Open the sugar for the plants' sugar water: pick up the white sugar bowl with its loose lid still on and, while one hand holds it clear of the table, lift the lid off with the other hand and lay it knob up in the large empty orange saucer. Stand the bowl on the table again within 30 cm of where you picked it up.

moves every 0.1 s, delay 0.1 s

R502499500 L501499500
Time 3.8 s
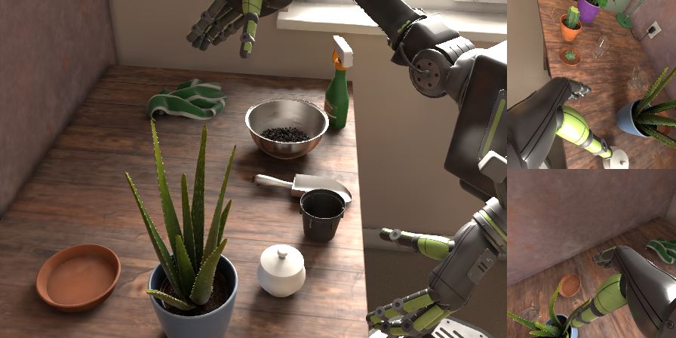C539 R486595447456567440428514568096t515488623i521606624m504606625r487607622l472604602e539585529 L543638367426554539521462590096t515512623i521394624m504394625r487393622l472396602e626635318

Rm500498500
Ri498500500m500481499r500489501l500498501
Ri496500500m500456485r500458494l502476507
R501498499i495500500m502445462r502437467l506446496
Rm502459456r503450448l507439468
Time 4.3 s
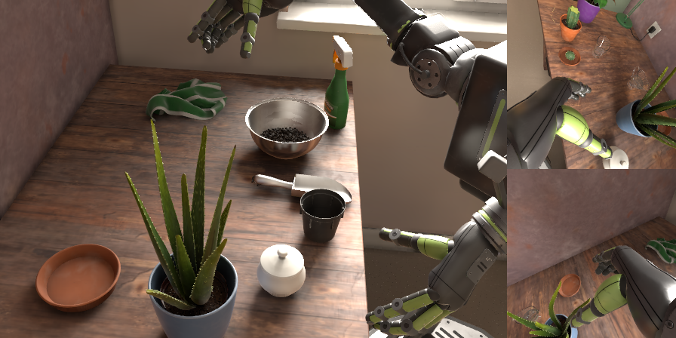C539 R486595447456567440428514568086t515488623i518605624m504572617r487577620l473589608e539585529 L543638367426554539521462590096t515512623i521394624m504394625r487393622l472396602e626635318

Ri498500500m502483469r502477457l505462455
Rl501489465
Rm500499494l500500486
Rt500501500i500499500m500500496r500501495l500501494
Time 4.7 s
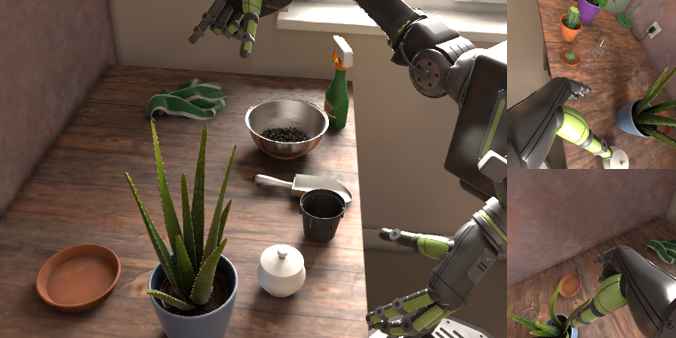C539 R486595447456567440428514568072t515488623i516605624m506544578r490539571l478538564e539585529 L543638367426554539521462590096t515512623i521394624m504394625r487393622l472396602e626635318

R505499504501500499500t500512501i500489501m500500497 L501501502499501501500
R510500509503499498500t500514501i500488501 L499503505498503501500
R516502516505498497500t500515501i500485501 L496508510497505501500
R521504523508497496500t500513500i500486500 L494512515495507502500
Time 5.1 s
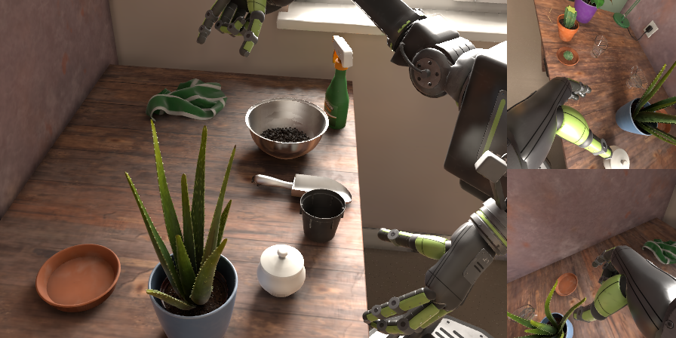C539 R488596450458570442427513567054t515500624i516594625m506544575r490540566l478539560e539587530 L543639368426554540524465590096t515512623i521394624m504394625r487393622l472396602e626636318

R524508526510495495500t500506500i500494500m500500499l501500499 L491517520493509503500
R525514526510492495500t501519499i501483499m500500497r500500497l501500498 L489522525492511503500
R520515519508492496500t500506500i500494500m500500499r500500499l500500499 L491521522493510502500
R512512509505494498500t501518498i501482498m500500498r500500498l500500498 L494514514495507502500
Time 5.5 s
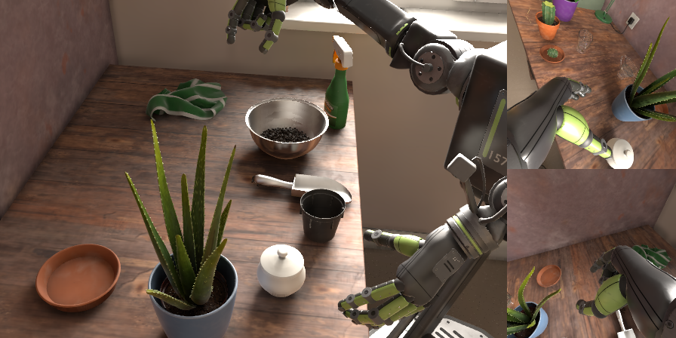C539 R498601461468579448422509562030t516516624i516577625m506544573r490540565l479539559e539599534 L538648378431557545538475589096t515512623i521394624m504394625r487393622l472396602e622640321

R507508502503496500500t499495500i499506500m500500502r500500501l500500501 L497509508497505502500e498502502
R505507500502496500500 L498508507498504501500
R505507500502496500500 L498508507498504501500
R504507501501495500500r500500501 L498508508497504501500
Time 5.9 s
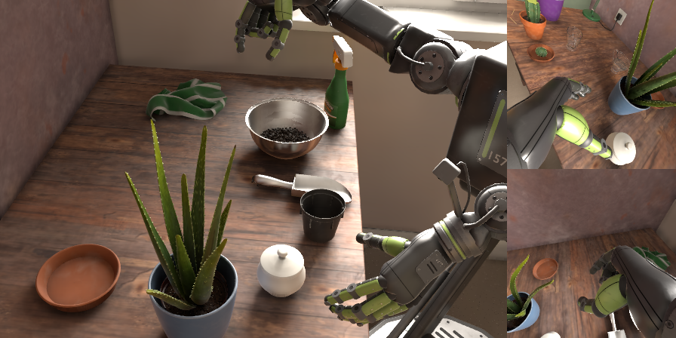C539 R501605463472581449418508557032t515515624i515579625m506544574r490540566l479539559e536608534 L536652382433558547545480587096t515512623i521394624m504394625r487393622l472396602e621642322

R504508502501495500500e496519498 L497509508497504501500e498503502
R503517499501492501500e500527501 L494515513496506502500e498501501
R502528494501487503500 L492523520494509503500e493511509
R498533490499485504500 L492526522493510503500
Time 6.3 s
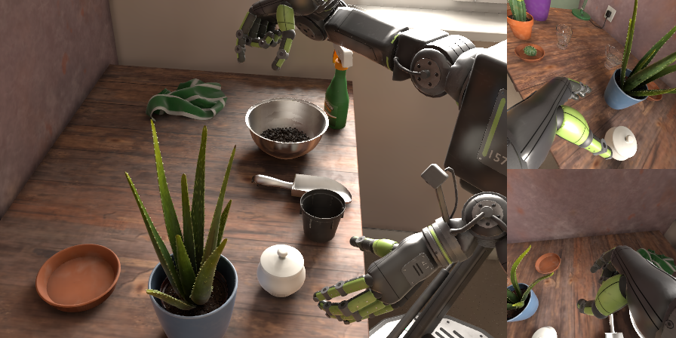C539 R502611463477582448412506548034t515513624i515581625m506544574r490540566l479539560e535617533 L533659387436559549553487584096t515512623i521394624m504394625r487393622l472396602e620643324

R495532486498485505500 L493525521493509502500
R494527483497486505500 L494520517494508502500
R493525482497487505500 L496518514495507502500
R494520485497490504500 L497514511497505502500
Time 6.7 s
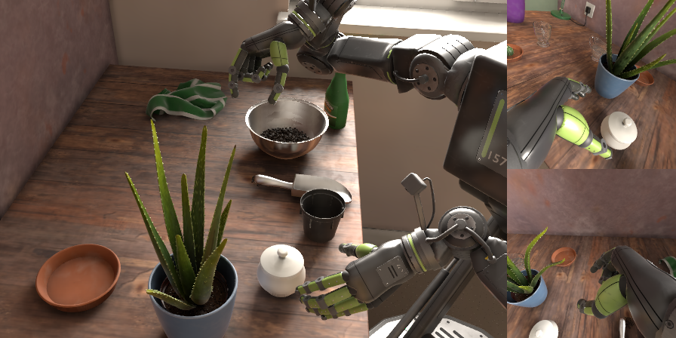C539 R500625456484579440404501527034t515513624i515581625m506544574r490540566l479539560e538638533 L530670396441563551564497577096t515512623i521394624m504394625r487393622l472396602e617650328

R495514489498493503500 L498510507498503501500e497502504
R498507493498496502500 L500505504
hold
L501500500
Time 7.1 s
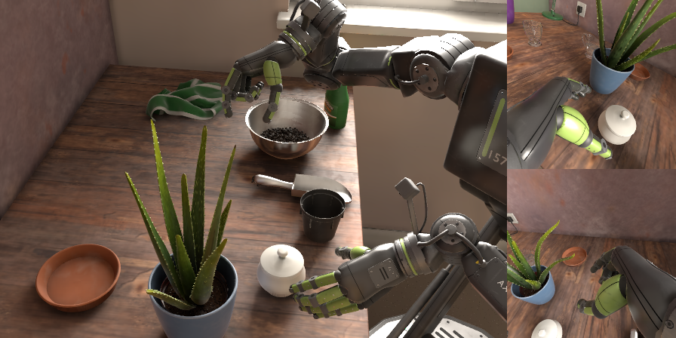C539 R498631452487576436402498518034t515513624i515581625m506544574r490540566l479539560e542648531 L529673399443563552567500574096t515512623i521394624m504394625r487393622l472396602e616651330

R501498500
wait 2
L501498499
R502497499
L502498499
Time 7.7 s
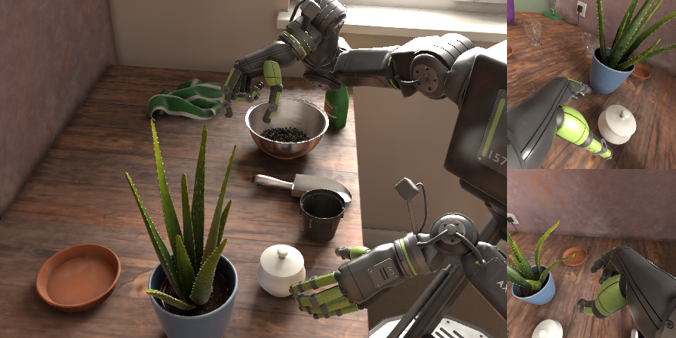C539 R498630452487576436402498518034t515513624i515581625m506544574r490540566l479539560e542648531 L529673399443563552567499574096t515512623i521394624m504394625r487393622l472396602e616651330

hold
hold
L499502504500498500500
L497506510500494500500
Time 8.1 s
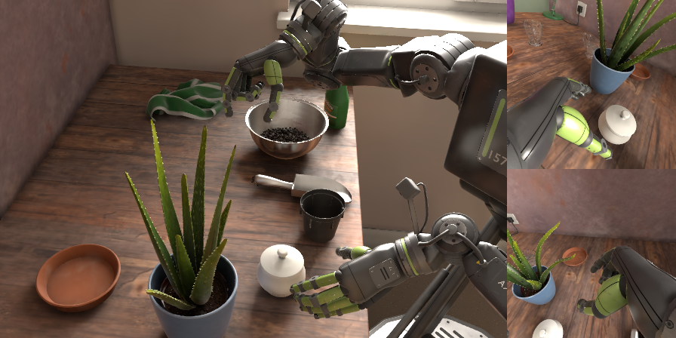C539 R498630452487576436402498518034t515513624i515581625m506544574r490540566l479539560e542647531 L529673399442563552566500575096t515512623i521394624m504394625r487393622l472396602e616651330

L494511515500490500500
L491514517499488501500
L488515517499487501500e479515534
L487515516500487500500e480512534
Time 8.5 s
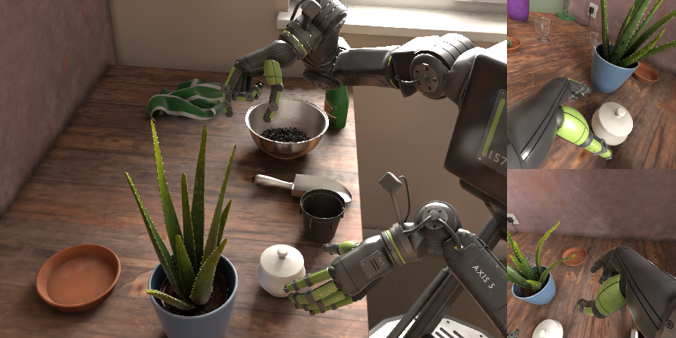C539 R498630452487576436402498518034t515513624i515581625m506544574r490540566l479539560e542647531 L525679405435563542555500584096t515512623i521394624m504394625r487393622l472396602e610658340

L486515513500491500500e485510529
L485515511500494501500
L486514509e496512521
L488511507e501513518
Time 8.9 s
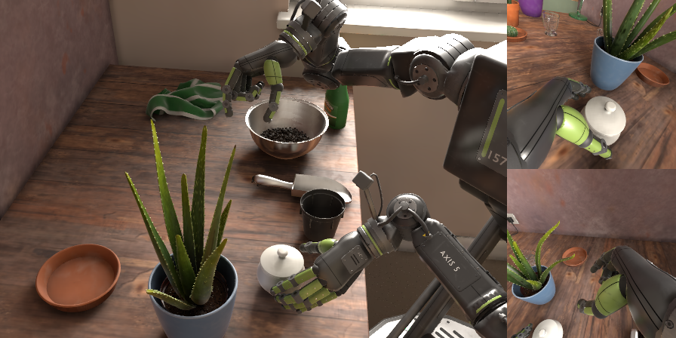C539 R498630452487576436402498518034t515513624i515581625m506544574r490540566l479539560e542647531 L518686410430563534544501590096t515512623i521394624m504394625r487393622l472396602e603662352

L491508505e501509513
L495505503
L498502501
hold
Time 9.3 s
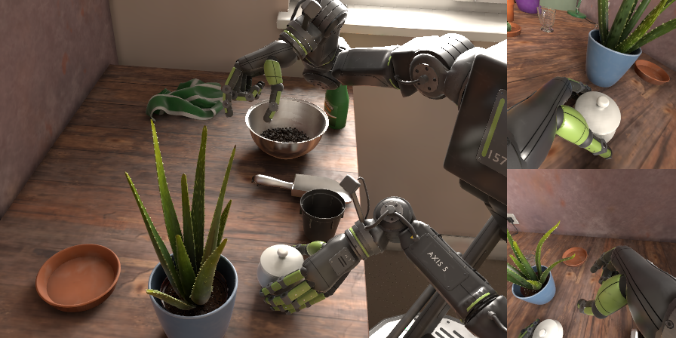C539 R498630452487576436402498518034t515513624i515581625m506544574r490540566l479539560e542647531 L514689412430563534544501590096t515512623i521394624m504394625r487393622l472396602e603666357

hold
Lt500496501i500505501m500505500r500505500l500503502
hold
Li500507501m500505500r500505500l500503502
Lt500493500i500506500m500505500r500505500l500504502
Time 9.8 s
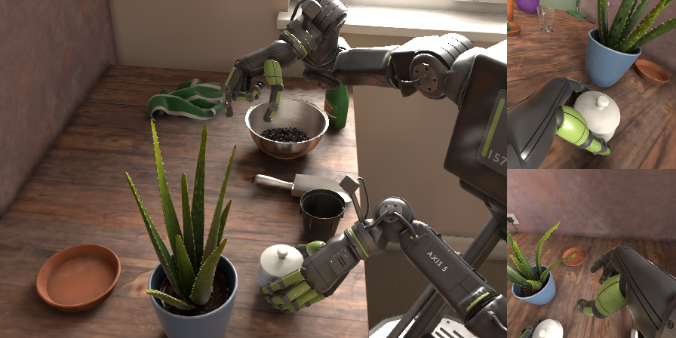C539 R498630452487576436402498518034t515513624i515581625m506544574r490540566l479539560e542647531 L514689412430563534544501590095t515508624i521399625m504398625r488398622l472398604e603666358

Li500505500m500505500r500505500
Lt500495500i500504500m500505500r500505500l500503501
Lt500501500i500505500m500505500r500505500l500501501
Lm500505500r500505500
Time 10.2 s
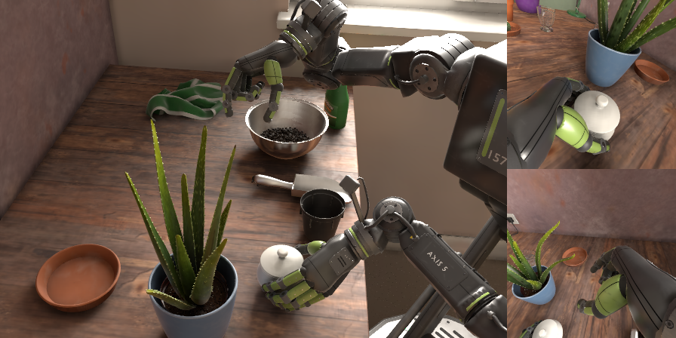C539 R498630452487576436402498518034t515513624i515581625m506544574r490540566l479539560e542647531 L514689413430563534544501590083t515504624i521406626m504404625r488404622l472403606e603666358

Li500504500m500501500r500505500l501509504
Lt500491501i500502500m500501500r500505500l501507503
Lt500480502i500506501m500503500
L501499500t501471501i500512501m500507500
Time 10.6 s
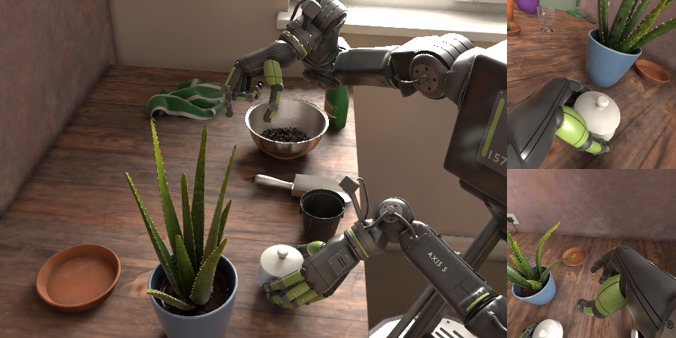C539 R498630452487576436402498518034t515513624i515581625m506544574r490540566l479539560e542647531 L514689412430563534544501590081t515504624i521409625m504406625r488410622l473409609e603666358

Lt501471500i500514500m500508500r500504500
Li499515500m500509500
Lt500473500
Lr500505500
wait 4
L500500499
hold
L501500499t499473499r501504500
hold
hold
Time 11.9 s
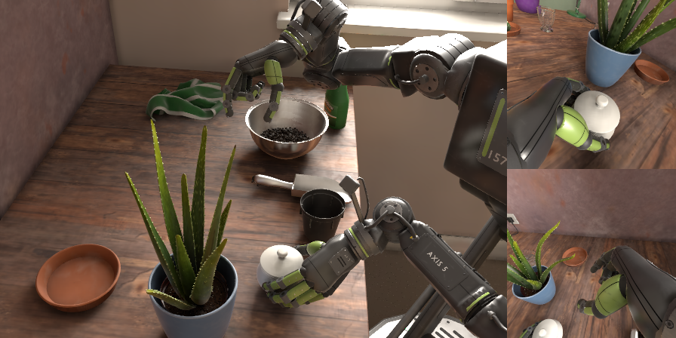C539 R498630452487576436402498518034t515513624i515581625m506544574r490540566l479539560e542647531 L514689412430563534544501590078t516501625i521409626m504406625r487411621l473409609e603666358

R501501495501499500500 L500496499
R502504490501498501500 L500492499
R502507484501496501500 L499485500
R502510479501494501500 L498479502500500500500
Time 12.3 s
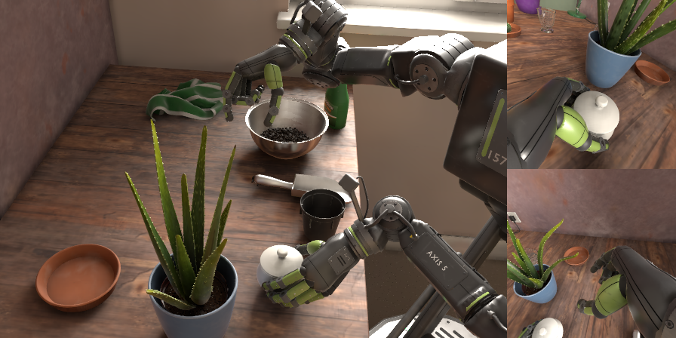C539 R498632449488577437401497516034t515513624i515581625m506544574r490540566l479539560e542646531 L514688412430563533544501590078t514501624i521409626m503406625r487411622l473409609e603666358

R503515472502493501500e495485503 L494475503500499500500
R504520467502492501500e493478504 L490474504500498500500e485487509
R504523465502492501500e491475502 L485476505500497500500e483485512
R504524466502492502500e488469500 L482479506500497500500e481481513
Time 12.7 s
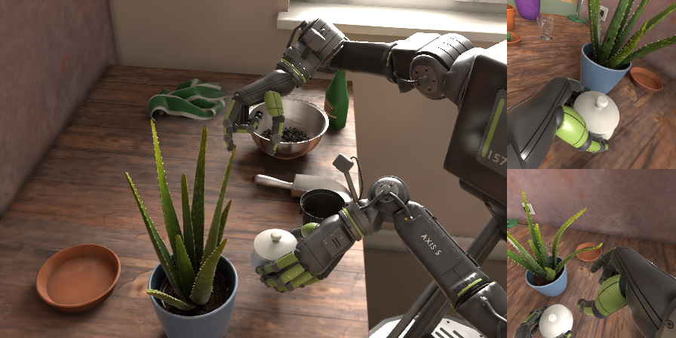C539 R500640437494578438400496505034t515513624i515581625m506544574r490540566l479539560e539640533 L510678413430563532542500591078t514501624i521409626m503406625r487411622l473409609e598662360

R504522471502492502500e488461500 L482484506500497500500e481479512
R503518476501494501500 L484488505500497501500e485483512
R502512483500496501500 L488491504
R503509488500497500500e495438489 L493493503500499500500
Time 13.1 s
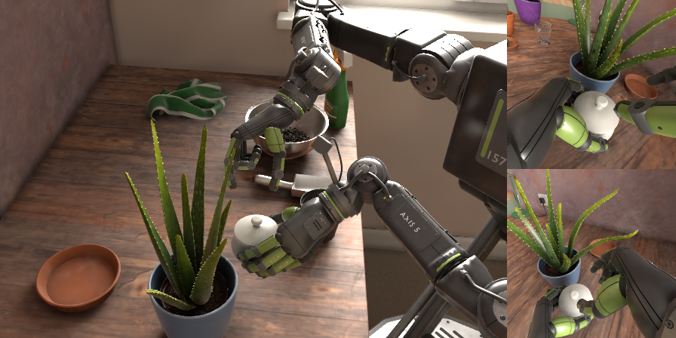C539 R500649426498580440400494495034t515513624i515581625m506544574r490540566l479539560e534619532 L501673416428563529538501593078t514501624i521409626m503406625r487411622l473409609e591654365

R503505492e497459491 L497496501500499500500
R502500497 L500497501
R502499499500500500500
hold
